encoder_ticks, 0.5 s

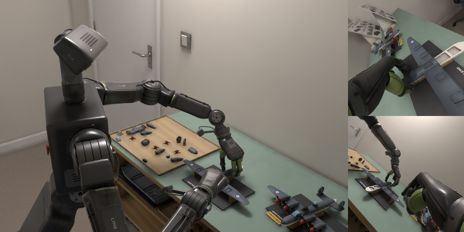R joints 3 52 -19 125 65 -24 -14, 440 -136 158, 45 47 -76, 55 53 65, 0, tips 21 44 80, 18 47 124, 6 44 74, -10 40 66, -22 38 59. L joints 78 22 -97 57 115 -47 -50, 597 66 56, 0 1 -100, -32 95 1, 42, tips 15 -18 124, 24 -75 126, 7 -75 126, -10 -41 65, -22 -39 59. Torso joints 460. Base. Camera -28 -1123 969, 28 85 -45, 95 -31 1
2083,2634,1830,3475,2784,1771,1894,0,21,44,80,18,47,124,6,44,74,-10,40,66,-22,38,59,2936,2296,945,2694,3351,1518,1483,42,15,-18,124,24,-75,126,7,-75,126,-10,-41,65,-22,-39,59,460,0,0,2048

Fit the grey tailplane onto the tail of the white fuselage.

2083,2633,1830,3476,2782,1770,1895,0,21,44,80,18,48,125,6,44,75,-10,40,66,-22,38,59,2967,2415,954,2831,3330,1499,1516,42,15,-19,124,24,-76,126,7,-75,125,-10,-40,66,-22,-39,59,460,0,0,2048
